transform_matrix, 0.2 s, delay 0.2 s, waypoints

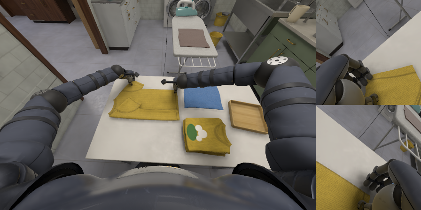R 623 -122 17, 5 0 -100, 100 -5 5, 28, tips 15 26 124, 21 69 125, 4 69 125, -12 69 122, -28 71 109. L 694 194 16, 4 0 -100, -99 14 -4, 27, tips 15 -29 124, 21 -73 126, 4 -67 125, -13 -65 122, -27 -68 110. Base. Head 0 57. Camera 119 0 592, 54 0 -84, 0 -100 0
right matrix: 0.049 0.998 0.051 0.623 0.999 -0.049 -0.001 -0.122 0.001 0.051 -0.999 0.017; gripper: 0.028; thumb: 0.015 0.026 0.124; index: 0.021 0.069 0.125; middle: 0.004 0.069 0.125; ring: -0.012 0.069 0.122; little: -0.028 0.071 0.109
left matrix: -0.137 -0.990 0.044 0.694 -0.991 0.137 0.001 0.194 -0.007 -0.043 -0.999 0.016; gripper: 0.027; thumb: 0.015 -0.029 0.124; index: 0.021 -0.073 0.126; middle: 0.004 -0.067 0.125; ring: -0.013 -0.065 0.122; little: -0.027 -0.068 0.110
base: 0.000 0.000 0.000
head: 0.001 0.999

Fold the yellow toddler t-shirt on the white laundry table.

right matrix: 0.050 0.997 0.051 0.623 0.999 -0.050 -0.002 -0.121 0.001 0.051 -0.999 0.020; gripper: 0.029; middle: 0.004 0.068 0.125; little: -0.027 0.071 0.109
left matrix: -0.137 -0.990 0.034 0.694 -0.991 0.137 -0.004 0.194 -0.001 -0.034 -0.999 0.014; gripper: 0.029; thumb: 0.015 -0.028 0.124; little: -0.027 -0.067 0.110
base: 0.001 0.000 0.000
head: -0.002 0.999
